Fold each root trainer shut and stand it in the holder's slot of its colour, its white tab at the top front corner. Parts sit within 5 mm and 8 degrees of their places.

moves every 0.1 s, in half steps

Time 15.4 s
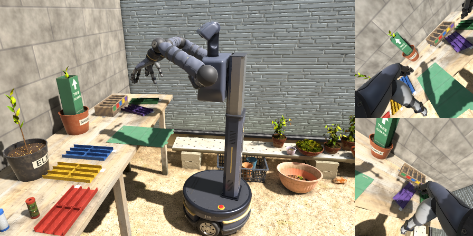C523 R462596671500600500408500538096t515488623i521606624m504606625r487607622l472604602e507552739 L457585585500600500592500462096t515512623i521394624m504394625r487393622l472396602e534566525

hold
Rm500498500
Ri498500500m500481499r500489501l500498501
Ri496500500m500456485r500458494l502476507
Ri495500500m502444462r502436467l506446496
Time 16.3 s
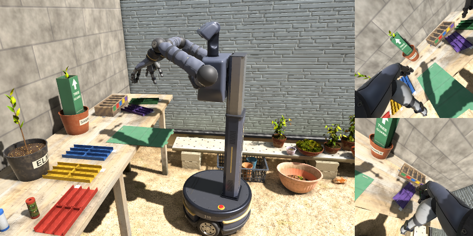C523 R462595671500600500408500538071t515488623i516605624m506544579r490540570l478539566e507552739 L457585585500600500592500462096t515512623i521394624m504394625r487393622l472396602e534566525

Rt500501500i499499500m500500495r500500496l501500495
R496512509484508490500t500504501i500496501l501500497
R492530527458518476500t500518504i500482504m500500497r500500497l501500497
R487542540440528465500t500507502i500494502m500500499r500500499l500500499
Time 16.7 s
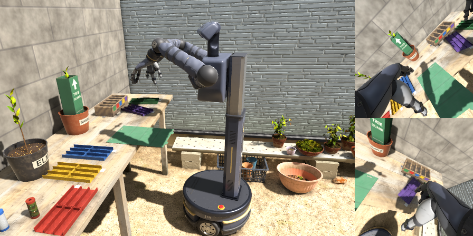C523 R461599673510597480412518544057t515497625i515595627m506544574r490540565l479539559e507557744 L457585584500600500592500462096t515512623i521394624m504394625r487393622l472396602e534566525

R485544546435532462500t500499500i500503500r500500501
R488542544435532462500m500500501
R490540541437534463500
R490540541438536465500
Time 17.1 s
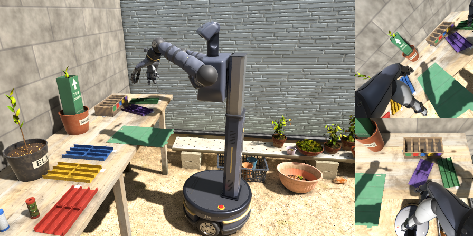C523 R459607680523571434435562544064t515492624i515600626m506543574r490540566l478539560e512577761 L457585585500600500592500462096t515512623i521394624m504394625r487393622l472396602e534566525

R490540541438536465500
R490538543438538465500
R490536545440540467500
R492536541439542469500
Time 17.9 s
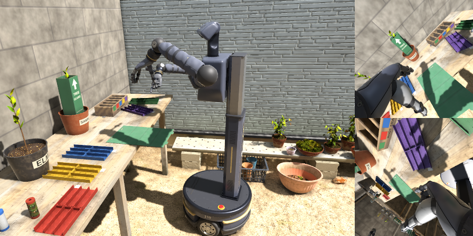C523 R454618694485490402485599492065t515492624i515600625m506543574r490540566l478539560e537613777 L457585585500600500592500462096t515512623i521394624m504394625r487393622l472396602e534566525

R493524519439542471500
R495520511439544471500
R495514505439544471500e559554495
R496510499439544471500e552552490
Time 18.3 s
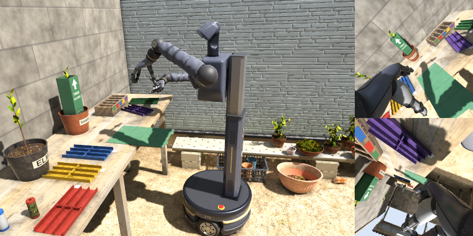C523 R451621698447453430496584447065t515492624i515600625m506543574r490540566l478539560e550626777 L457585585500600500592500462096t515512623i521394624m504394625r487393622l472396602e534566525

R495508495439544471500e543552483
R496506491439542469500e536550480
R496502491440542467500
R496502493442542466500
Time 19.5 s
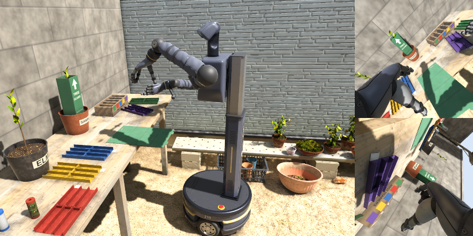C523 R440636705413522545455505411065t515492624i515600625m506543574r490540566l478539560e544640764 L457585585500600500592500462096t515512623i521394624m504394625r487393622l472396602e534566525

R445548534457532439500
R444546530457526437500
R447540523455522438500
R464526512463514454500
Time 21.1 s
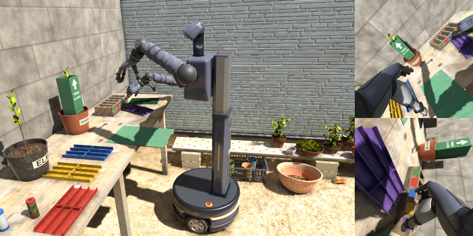C523 R408649720447575540439500420065t515492624i515600625m506543574r490540566l478539560e508633767 L435585594501600500592499462096t515512623i521394624m504394625r487393622l472396602e514566533

B513500500
hold
L511496496
hold
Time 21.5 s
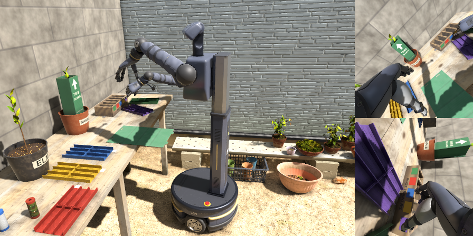C523 R407648721447574540440500420065t515492624i515600625m506543574r490540566l478539560e504633768 L435584594500600500592500462096t515512623i521394624m504394625r487393622l472396602e511566534

hold
hold
hold
hold
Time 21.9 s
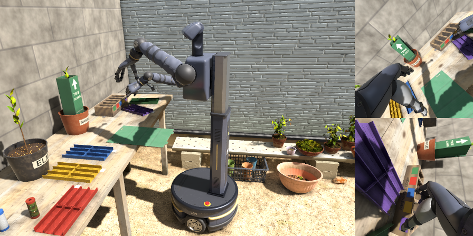C523 R406648721447574540440500420065t515492624i515600625m506543574r490540566l478539560e505633768 L434585595500600500592500462096t515512623i521394624m504394625r487393622l472396602e511566534

R480528497t500504500i500498500
R458558496t500512500i500490500
R462568497
R478558499t500510500
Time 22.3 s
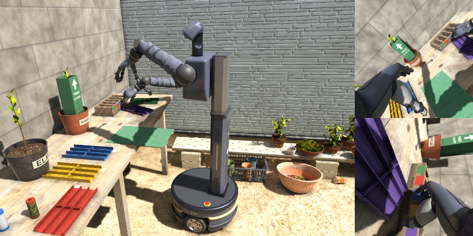C523 R400658721447575540439500420050t515502625i515591626m506543574r490540566l478539560e503636764 L434585595500600500592500462096t515512623i521394624m504394625r487393622l472396602e511566534

R492546500t500511500i500493499
R500536500t500512500i500489500
R502528500t500511500i500489500
R500524500t500510500i500488500
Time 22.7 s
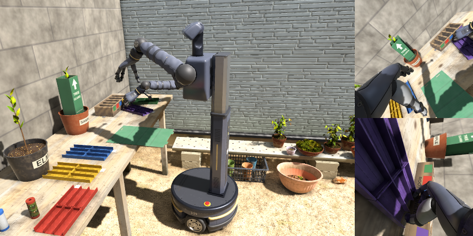C523 R399667721447574540440500420031t515515625i515579626m506543574r490540566l478539560e504639763 L434585595500600500592500462096t515512623i521394624m504394625r487393622l472396602e511566534

R500514500t500509500i500488500
Rt500508500i500488500
Rt500508500i500494500
Rt500501499i500497499m500500499r500500499l500500499
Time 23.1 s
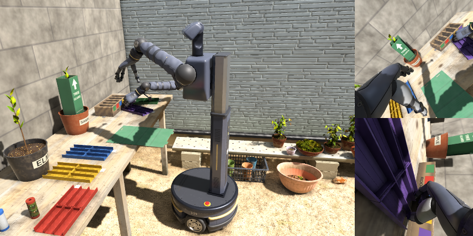C523 R399668721447574540440500420022t515521625i515572626m506543574r490540566l478539560e505639762 L434585595500600500592500462096t515512623i521394624m504394625r487393622l472396602e511566534

R500496500m500500498r500501498l500500498
R500478500497500495500m500500497r500500497
R500454500492500490500l501501498
R502434500485502478500
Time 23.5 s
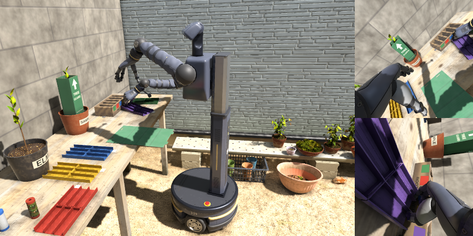C523 R399662720451579537439500420023t515519624i515571625m506543571r490540564l479539557e503637763 L434585595500600500592500462096t515512623i521394624m504394625r487393622l472396602e511566534

R507424496477500468500
R515422487472500463500
R523426481472500461500
R530434476474500463500
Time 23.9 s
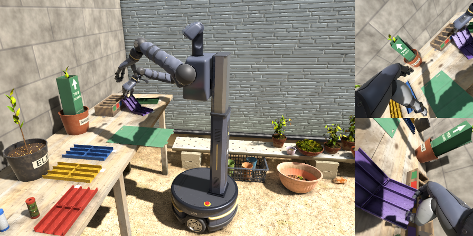C523 R404646717474595520439500421023t515519624i515571625m506543571r490540563l479540557e495627764 L434585595500600500592500462096t515512623i521394624m504394625r487393622l472396602e511566534

R535446473478500470500
R539464472500500500500m500500499r500501499
R542474471524500530500
R547486468535500545500
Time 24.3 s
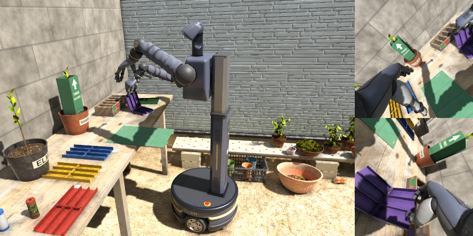C523 R412639711469592525439501421023t515519624i515571625m506543570r490541563l479540557e495625765 L434585595500600500592500462096t515512623i521394624m504394625r487393622l472396602e511566534

R547488466536500549500
R545496465536500549500
R543500467536500549500
R544506469536500549500
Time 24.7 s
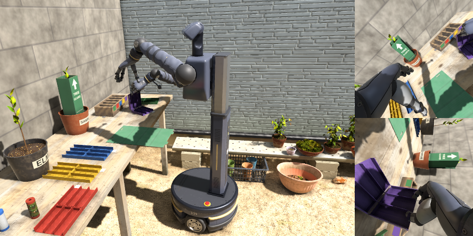C523 R420637704440565546439500421023t515519624i515571625m506543570r490541563l479540557e500630766 L434585595500600500592500462096t515512623i521394624m504394625r487393622l472396602e511566534

R547510468535500545500
R554514461522500528500
R560520454
R562536453
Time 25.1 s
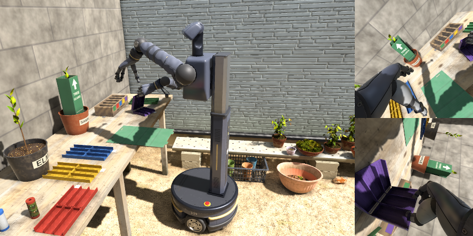C523 R432640695430547553439500421023t515519624i515571625m506543570r490541563l479540557e503638762 L434585595500600500592500462096t515512623i521394624m504394625r487393622l472396602e511566534

R559550456499500498500
R540562470
R517566488499500498500e525522498
R495568505
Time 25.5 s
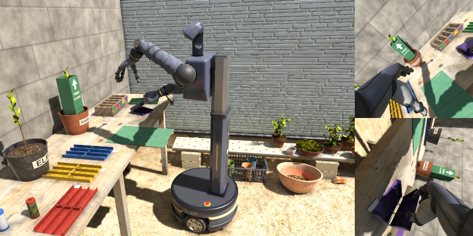C523 R439652690431549553439500421023t515519624i515571625m506543570r490541563l479540557e508646758 L434585595500600500592500462096t515512623i521394624m504394625r487393622l472396602e511566534

R482568514
R483564512499500498500
R489550510
R490506508
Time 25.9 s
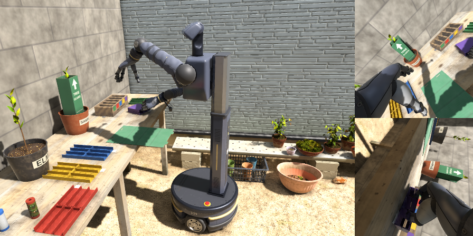C523 R436665693431550553439500421023t515519624i515571625m506543570r490541563l479540557e513648760 L434585595500600500592500462096t515512623i521394624m504394625r487393622l472396602e511566534

R485462511
R478440515495500495500e470466515
R473438520491500488500
R465442527486500480500
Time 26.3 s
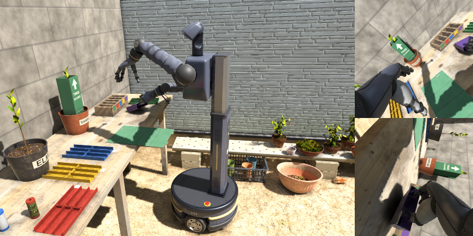C523 R431654696434556550439500421023t515519624i515571625m506543570r490541563l479540557e508642762 L434585595500600500592500462096t515512623i521394624m504394625r487393622l472396602e511566534

R463450528486500480500
R475468519491500488500
hold
hold
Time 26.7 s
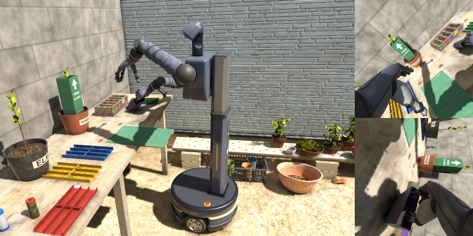C523 R427648699439564547439500421023t515519624i515571625m506543570r490541563l479540557e504636765 L434585595500600500592500462096t515512623i521394624m504394625r487393622l472396602e511566534

hold
hold
R490492508492500490500t500504500i500497500l500500499
R480482516483500477500t500506499i500495499m500500498r500500498l500500498
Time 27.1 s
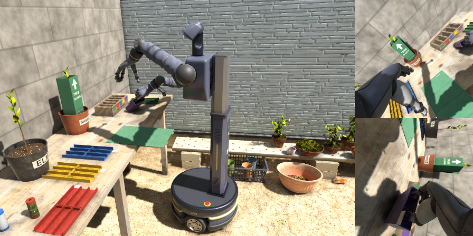C523 R426648700442569544439500421023t515520624i515571626m506543570r490541563l479540556e504636765 L434585595500600500592500462096t515512623i521394624m504394625r487393622l472396602e511566534

R472478522478500470500t501507499i501494499m500500497r500500497
R470472522478502472500m500500497l500500498
R478438522476518480500t501508499i501492499m500500497r500500497l500501498
R487406520477534486500t500508499m500500497r500501498l500501498
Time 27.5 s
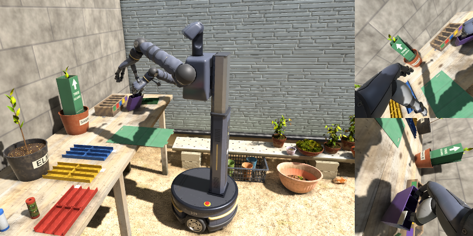C523 R421641704457583535435498424022t515520624i516571625m506544567r490541560l478540554e499629767 L434585595500600500592500462096t515512623i521394624m504394625r487393622l472396602e511566534

R476398531476544490500t500509499i500491498r500501498l500501498
R457410545476550490500m500501498r500501498l500501498
R439428560474552488500i501491498m500501498
R429442568474552488500r499501498
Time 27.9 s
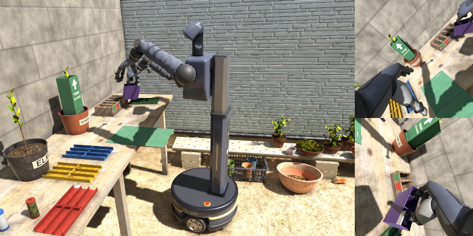C523 R412621715478593529410493456022t515520624i515570625m506544564r490542557l478542552e490620763 L434585595500600500592500462096t515512623i521394624m504394625r487393622l472396602e511566534

R421456574474552490500
R419466574474552490500
R417478575476552490500
R414486576475550492500
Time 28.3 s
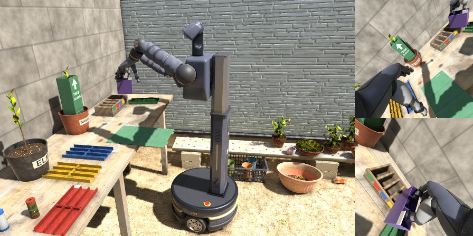C523 R395614730495599515400496494022t515520624i515570625m506545563r489542556l478542551e483611757 L434585595500600500592500462096t515512623i521394624m504394625r487393622l472396602e511566534

R412498576475550492500
R415508575478546491500
R430526564487530495500
R445540549
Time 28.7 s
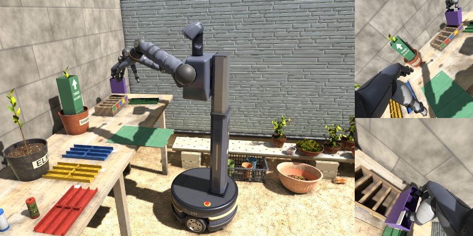C523 R380618744503600500402503521022t515520624i515570625m506545563r489542556l478542551e476599749 L434585595500600500592500462096t515512623i521394624m504394625r487393622l472396602e511566534

R468532530
R489512514
hold
hold
